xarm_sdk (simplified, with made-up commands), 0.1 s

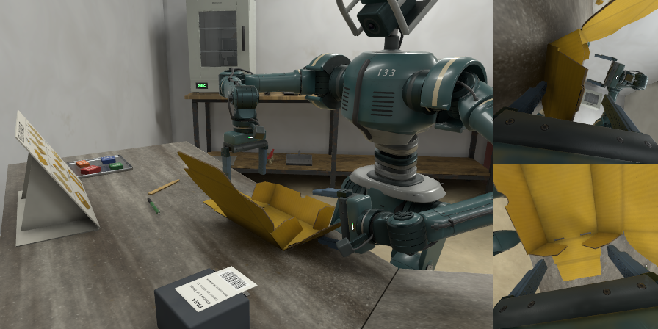R 447 -124 112, 1 0 -100, 100 6 1, 110. L 436 161 87, 4 -98 -20, 1 -20 98, 100. Base. Camera 1037 750 466, -54 -79 -30, -82 57 -1
right.set_servo_cartesian([447.3, -124.2, 112.3, 179.2, 0.0, 93.6])
right.set_gripper_position(849)
left.set_servo_cartesian([436.0, 160.6, 86.6, 101.6, 0.1, 2.2])
left.set_gripper_position(775)
base.move(0.0, 0.0, 0.0)

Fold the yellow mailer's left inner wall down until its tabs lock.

right.set_servo_cartesian([446.8, -123.3, 113.0, 179.3, 0.0, 93.5])
left.set_servo_cartesian([435.2, 160.1, 86.6, 101.6, 0.1, 2.2])
base.move(-0.1, 0.0, 0.0)
